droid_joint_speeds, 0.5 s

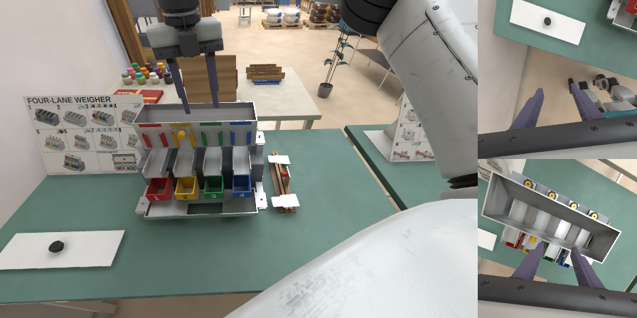R joints 118 18 -107 65 114 -97 53, 546 -141 1129, 0 -5 -100, -17 -98 5, 60. L joints 128 78 -103 125 111 -105 49, 320 335 1091, 0 0 -100, 1 -100 0, 61. Torso joints 393. Base. Head -27 46. Camera 141 -37 1362, 61 -32 -72, -46 -89 0

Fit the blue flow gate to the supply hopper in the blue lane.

[0.05, 0.76, 0.04, 0.39, -0.21, 0.00, -1.46, 0.53, 0.01, 0.00, 0.00, 0.00, 0.01, -0.01, 0.00, 0.52, -0.003, 0.000, 0.000, 0.000, 0.00, 0.00]
